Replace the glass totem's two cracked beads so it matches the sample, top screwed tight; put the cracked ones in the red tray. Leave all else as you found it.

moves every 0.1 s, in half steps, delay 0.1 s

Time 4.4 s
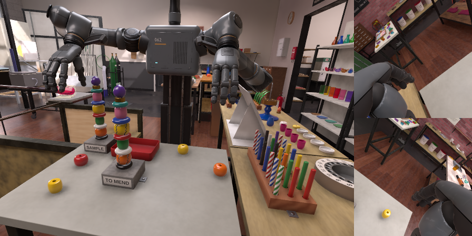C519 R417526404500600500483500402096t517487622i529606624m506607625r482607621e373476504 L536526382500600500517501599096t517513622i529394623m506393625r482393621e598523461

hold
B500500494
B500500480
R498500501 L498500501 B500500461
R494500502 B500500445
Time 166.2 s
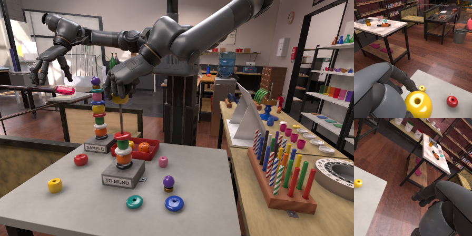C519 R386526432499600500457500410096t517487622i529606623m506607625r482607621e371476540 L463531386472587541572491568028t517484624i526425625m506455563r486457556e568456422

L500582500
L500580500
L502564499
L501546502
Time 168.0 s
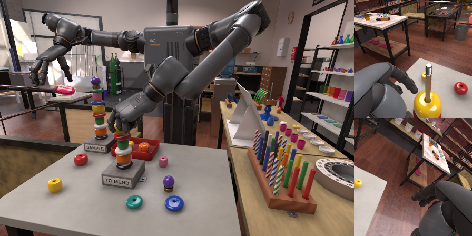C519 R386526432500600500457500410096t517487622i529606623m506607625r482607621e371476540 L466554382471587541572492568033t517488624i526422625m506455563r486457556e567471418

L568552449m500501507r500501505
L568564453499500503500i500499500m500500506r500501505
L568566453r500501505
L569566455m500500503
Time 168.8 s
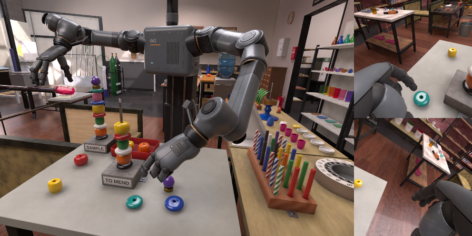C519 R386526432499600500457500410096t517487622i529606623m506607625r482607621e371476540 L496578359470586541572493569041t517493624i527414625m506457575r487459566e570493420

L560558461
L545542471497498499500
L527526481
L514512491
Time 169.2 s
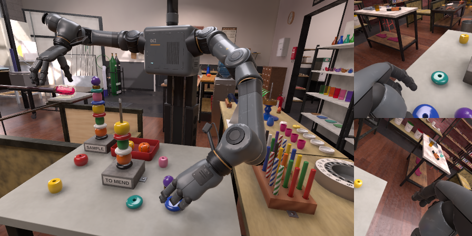C519 R386526432499600500457500410096t517487622i529606623m506607625r482607621e371476540 L508590351469586540572494569041t517493624i527414625m506457575r487459566e562507422

hold
L501500497500500500500
hold
L500500500
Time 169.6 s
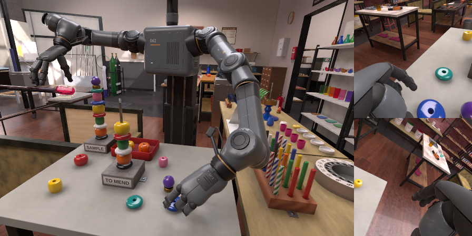C519 R386526432499600500457500410096t517487622i529606623m506607625r482607621e371476540 L510591350469587540572494569041t517493624i527414625m506457575r487459566e559510422

hold
hold
L496508506
L493518511
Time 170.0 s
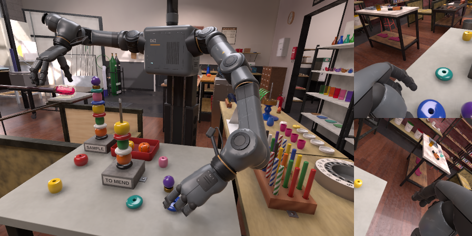C519 R386526432499600500457500410096t517487622i529606623m506607625r482607621e371476540 L510591350469587540572494569041t517493624i527414625m506457575r487459566e559510422

L490530519
L489534521
L490530519
L492520512
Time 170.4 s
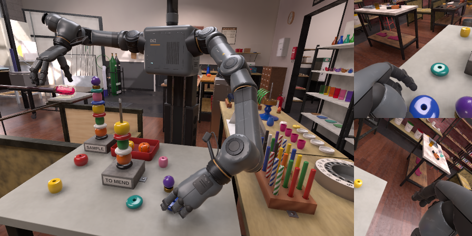C519 R386526432500600500457500410096t517487622i529606623m506607625r482607621e371476540 L508597353470587540572494569041t517493624i527414625m506457575r487459566e559512423

L494512507
hold
Li500501500
Lt500495500i500506500m500500499r500500499
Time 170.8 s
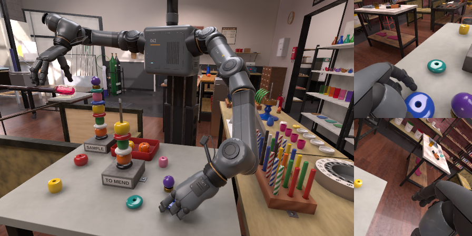C519 R386526432499600500457500410096t517487622i529606623m506607625r482607621e371476540 L507600354469587540572494569041t517493624i527415625m506457575r487459566e559514424

Lt500490500i499512499m500500497r500500497
Lt501482499i499518498
Lt501480498i499519497m500500497r500500497
Lt501479497i499517497m500500497r500500497
Li499517497m500500497
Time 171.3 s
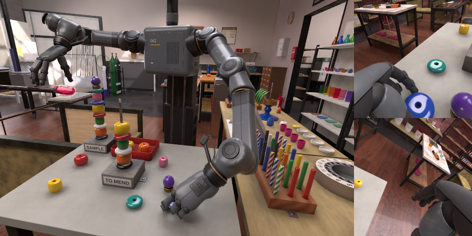C519 R386526432499600500457500410096t517487622i529606623m506607625r482607621e371476540 L507600355469587540572494569032t517489624i526423625m506456572r487459563e559514424

Lt501480497i499518496m500500497r500500497
Lm500500497
Lm500500497r500499497
hold
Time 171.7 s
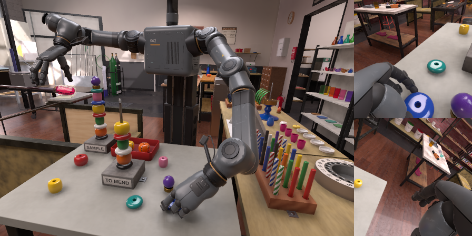C519 R386526432500600500457500410096t517487622i529606623m506607625r482607621e371476540 L507600355469587540572494569031t517487624i526423625m506456569r487459560e559514424

Lm500500497r500499498
L502500499
L500488500
L500470500t503481497m500499499r500499499
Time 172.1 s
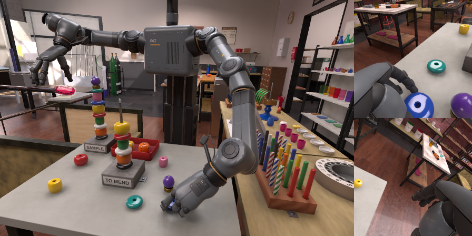C519 R386526432500600500457500410096t517487622i529606623m506607625r482607621e371476540 L507599355470587540572494569031t516487623i526423625m506456565r487458557e559513424

L496438501
L489414506
L474404516
L459406526
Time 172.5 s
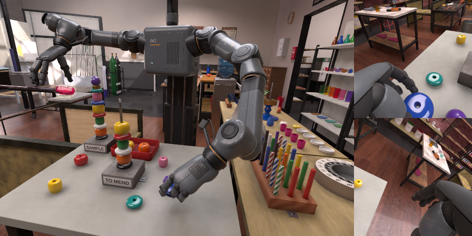C519 R386526432499600500457500410096t517487622i529606623m506607625r482607621e371476540 L505585355470587539572494569031t515487623i526423625m506455564r486457556e568502422

L449410530
L445412531
L446412533
L446410533
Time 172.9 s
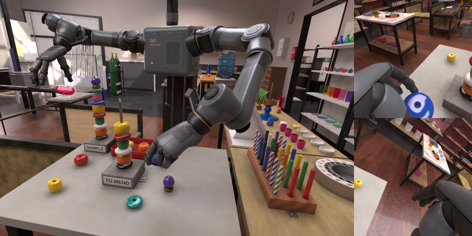C519 R386526432500600500457500410096t517487622i529606623m506607625r482607621e371476540 L494566362470587539572494569031t515487623i526423625m506455564r486457556e575486421

L446410533t505481497i498519496
L444412532
L444412532
L444412532
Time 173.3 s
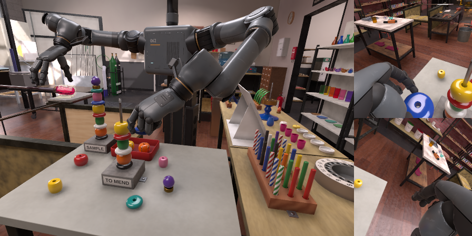C519 R386526432499600500457500410096t517487622i529606623m506607625r482607621e371476540 L482547369470587539572494569031t517487623i526423625m506455564r486457556e576473422

L449414530
L453420528
L463442522
L476462515
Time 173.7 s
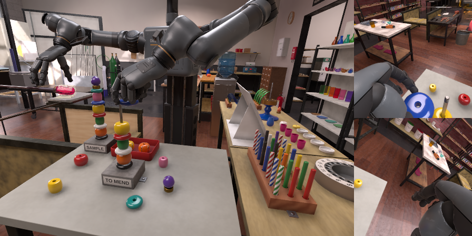C519 R386526432499600500457500410096t517487622i529606623m506607625r482607621e371476540 L471529376470587539572494569031t517487623i526423625m506455564r486457556e573463423

L489482506501500502500
hold
L502500499
hold
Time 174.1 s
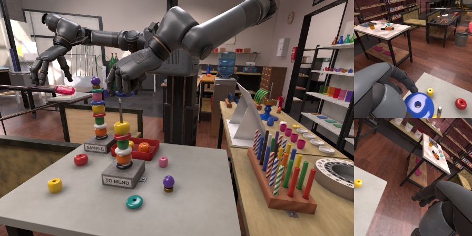C519 R386526432500600500457500410096t517487622i529606623m506607625r482607621e371476540 L469526377469587539572494569031t517487623i526423625m506455564r486457556e572460423

hold
hold
L495500508e496488501
L486500520e494486500
L476500532
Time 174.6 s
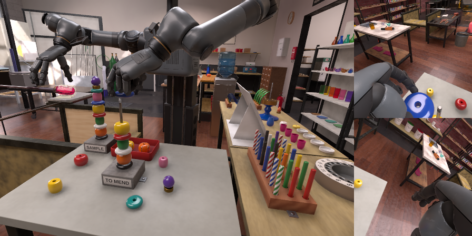C519 R386526432499600500457500410096t517487622i529606623m506607625r482607621e371476540 L469526378469586540572494569031t517487623i526423625m506455564r486457556e572459423

L472502538
L478506532e487484500
L486512520
L493514509
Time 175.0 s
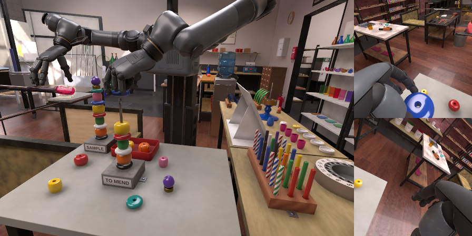C519 R386526432500600500457500410096t517487622i529606623m506607625r482607621e371476540 L464527385469587539572494569031t517487623i526423625m506455564r486457556e570456423

L499516503
L502512499
L502510499
hold
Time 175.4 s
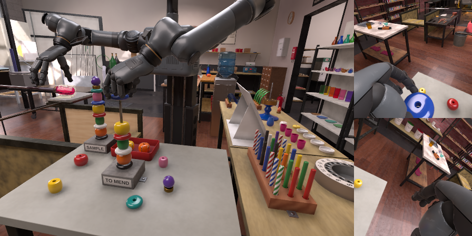C519 R386526432499600500457500410096t517487622i529606623m506607625r482607621e371476540 L463530386469587540572494569031t517487623i526423625m506455564r486457556e569457422

hold
hold
hold
L500512500
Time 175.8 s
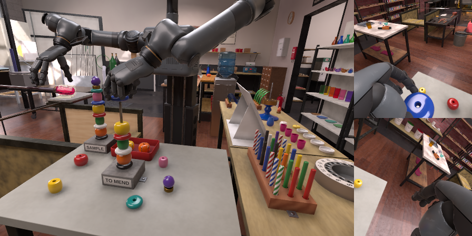C519 R386526432500600500457500410096t517487622i529606623m506607625r482607621e371476540 L463530386469587540572494569031t517487623i526423625m506455564r486457556e569458422

L500528500e492504495
L500552500e488516490
L500568500
L500564500
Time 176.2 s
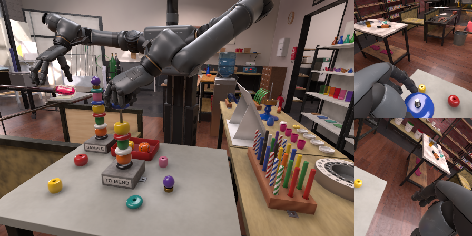C519 R386526432499600500457500410096t517487622i529606623m506607625r482607621e371476540 L463539386469586540572494569032t517487623i526423625m506455564r486457556e568459421

L500546500
L501528502
L501516502
L500506500
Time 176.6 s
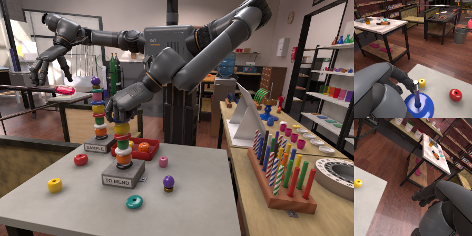C519 R386526432499600500457500410096t517487622i529606623m506607625r482607621e371476540 L463547386469586540572494569032t517487623i526423625m506455564r486457556e567466419

hold
hold
Lt503485499i499514498
Lt501495500i500505500
L501498502t500501500i500499500
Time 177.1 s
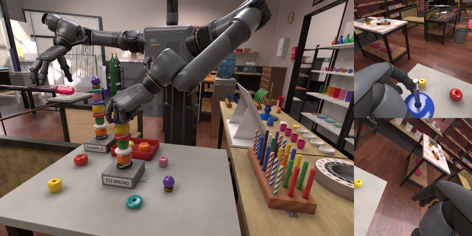C519 R386526432499600500457500410096t517487622i529606623m506607625r482607621e371476540 L463548386469586540572494569032t518488623i526423625m506455564r486457556e567466419

L502496499t500501500i500499500
L507494491t500502500i500499500
L516492479t500502500i500498500
L537498467t500505500i501494500m500500502r500501502
